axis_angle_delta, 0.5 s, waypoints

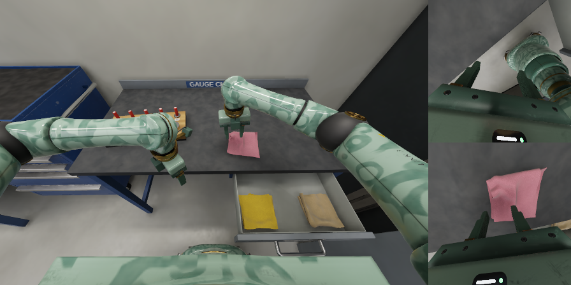R 548 -84 890, 0 -11 -99, 3 -99 11, 48. L 373 132 895, 0 0 -100, -77 -64 0, 80. Base. Head 0 52. Camera 151 0 1343, 62 0 -79, 0 -100 0

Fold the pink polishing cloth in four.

right position: 0.3 0.0 -5.6; rotation: 0.00 -0.06 -1.00 8.2
left position: 0.0 0.0 0.0
base: 0.0 0.0 0.0
